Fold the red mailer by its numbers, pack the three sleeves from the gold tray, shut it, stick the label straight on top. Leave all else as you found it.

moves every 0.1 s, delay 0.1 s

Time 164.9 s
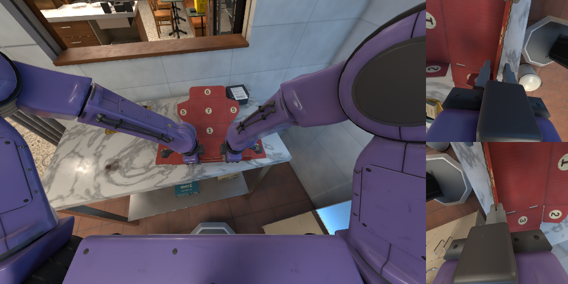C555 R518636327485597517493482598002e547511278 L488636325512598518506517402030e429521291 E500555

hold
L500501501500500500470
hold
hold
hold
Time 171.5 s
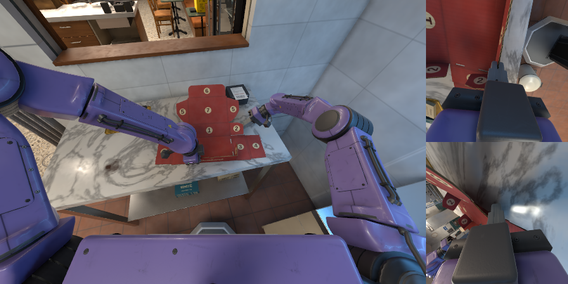C555 R540643379433574496574567505000e582560309 L487636325512598518508518402003e429520290 E500555

R479477485501500475500e462440492
R479483487501500472500e450448491
R479488491502500471500
R478492494502500471500
R476495496502500471500
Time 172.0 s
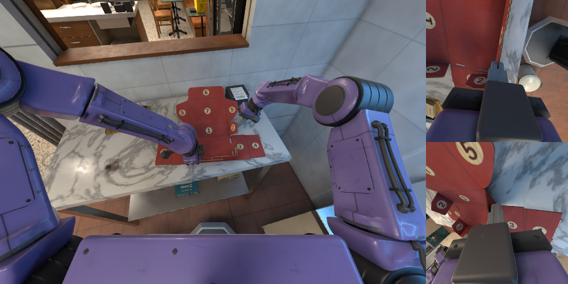C555 R532636374461592498592539506000e566541306 L487636325512598519508518402003e430520291 E500555

R474499498501500471500
R472504502502500471500e440510493
R469509505502500473500e449523497
R468518509502500480500e466535504
R470525511e481542509
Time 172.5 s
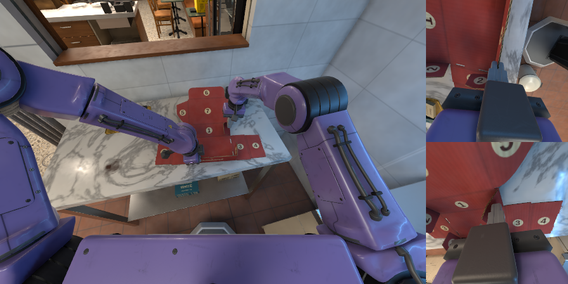C555 R521638375497600500600503507000e545544304 L488636325512598519508518402003e430520290 E500555

R478522510e493536510
R488513506e499521506
R498490500e506494500
R504469494e511472495
R508452491
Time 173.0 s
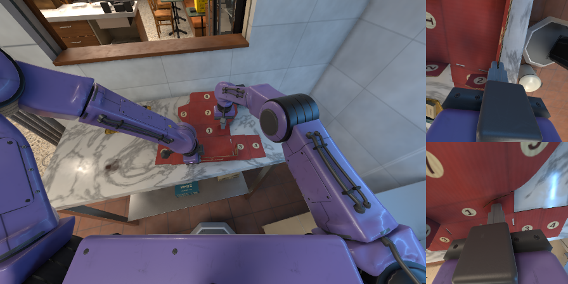C555 R518640376500600500600500507000e545549305 L487636325512598519507518402003e430520290 E500555

R509447489
R508459491
R505475494
hold
hold
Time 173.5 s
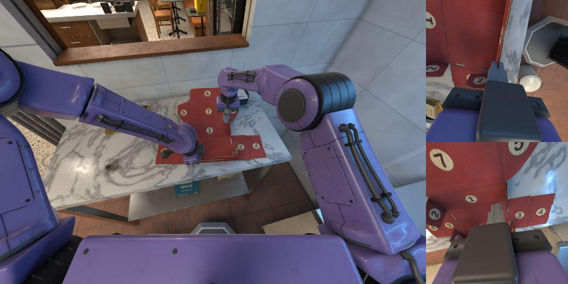C555 R520626374500600501600500507000e548538302 L488636325512597519507518402003e430521291 E500555

hold
hold
hold
hold
R500500499
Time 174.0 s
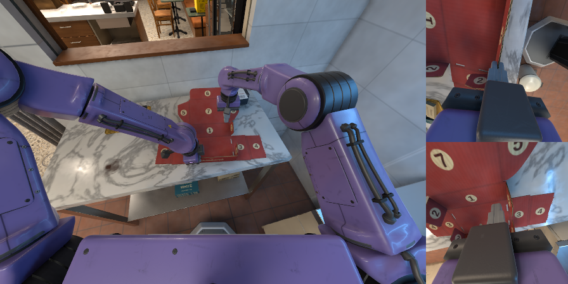C555 R520626374500600500600500507000e548538302 L488636325512598519507518402003e429521290 E500555

hold
hold
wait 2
R512495491
R525490482
R537485473
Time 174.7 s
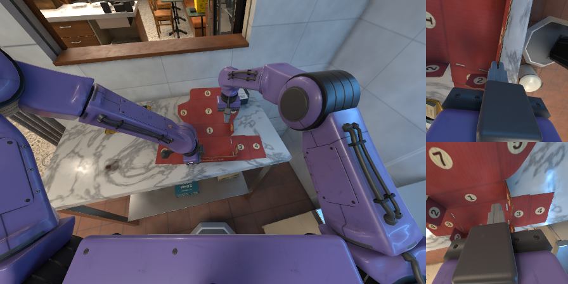C555 R524624371500600500600500507000e549534300 L488636325512598518507518402003e430521290 E500555

R542483469 L500500499499500499500
R544482468 L499499499500500497500
R545484469 L497497499500500493500
R550493473 L496496499500500490500
R555503477499500499500 L495495499500500489500
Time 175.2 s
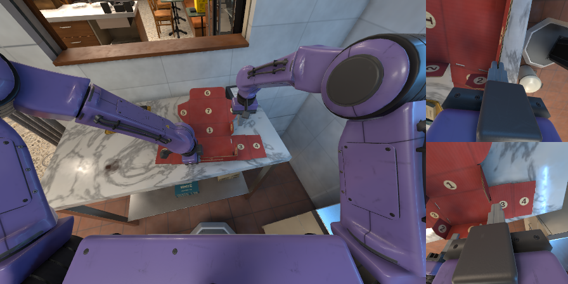C555 R538619361499600501600500507000e558520292 L487635325517597519507518402003e426521290 E500555

R560513481 L495495500500500489500
R564517484 L495496500500500489500
R565520484
R563523485 L498498500
R553530487
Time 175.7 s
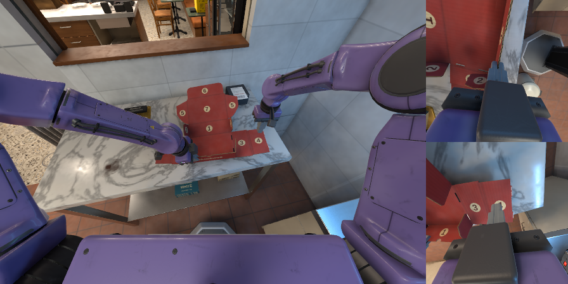C555 R562625354500600500600500507000e571517289 L485634325528594519509518402003e417523287 E500555

R542539489
R525547493 L500501500499499499500
R511551496 L500501500
R495543498
R485530498
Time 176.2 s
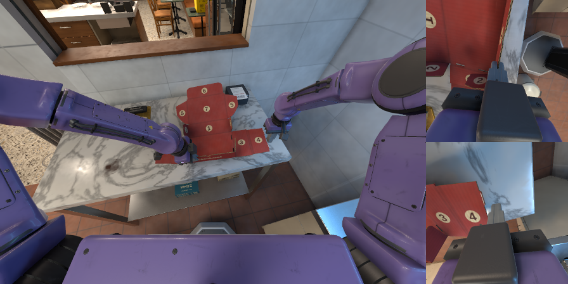C555 R572641352500600500600500507000e575524295 L485634325529594519509517402003e416523287 E500555

R482512498 L501502500499500502500
R483498498 L503503500499500506500
R486489498 L506504500499500508500
R487485499 L509504501500500508500
R489484499 L509504501500500508500e524498508
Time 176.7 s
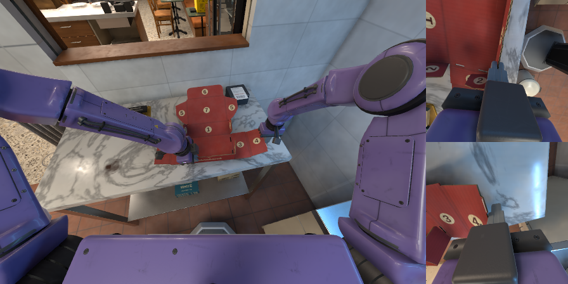C555 R567642351500600500600500507000e572524296 L485635325520596518508517402003e423521289 E500555

R488482499 L508504501500500508500
R482475498 L506503501
R475468498
R468464498
R463464497
